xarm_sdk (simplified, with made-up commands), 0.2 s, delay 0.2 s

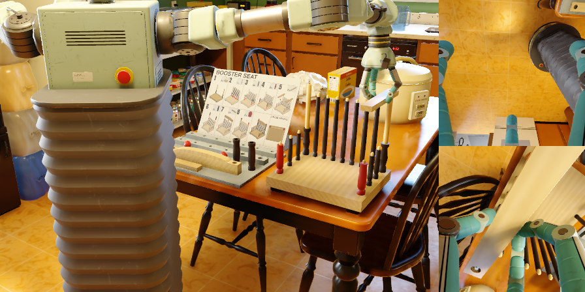R 122 -762 327, -6 -5 -100, 57 82 -8, 24, tips 0 -30 147, 5 14 140, -6 13 140. L 511 253 464, 0 0 -100, 0 -100 0, 142, tips 0 82 147, 71 -41 147, -71 -41 147. Base. Camera -1241 -329 712, 93 2 -36, 2 -100 -2
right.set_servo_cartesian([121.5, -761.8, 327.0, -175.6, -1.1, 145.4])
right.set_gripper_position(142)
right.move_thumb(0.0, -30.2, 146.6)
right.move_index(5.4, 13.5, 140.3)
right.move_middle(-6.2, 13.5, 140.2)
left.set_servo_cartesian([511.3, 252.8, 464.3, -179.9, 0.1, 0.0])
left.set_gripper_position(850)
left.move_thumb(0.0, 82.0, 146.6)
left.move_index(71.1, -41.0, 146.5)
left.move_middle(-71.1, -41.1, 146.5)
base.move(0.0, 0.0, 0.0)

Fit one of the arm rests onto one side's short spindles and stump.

right.set_servo_cartesian([119.2, -759.9, 320.3, -175.6, -1.1, 145.4])
right.set_gripper_position(51)
right.move_thumb(0.0, 2.6, 130.6)
right.move_index(-8.6, -7.5, 125.3)
right.move_middle(7.8, -6.0, 125.7)
left.set_servo_cartesian([511.1, 253.3, 464.4, -180.0, 0.1, 0.0])
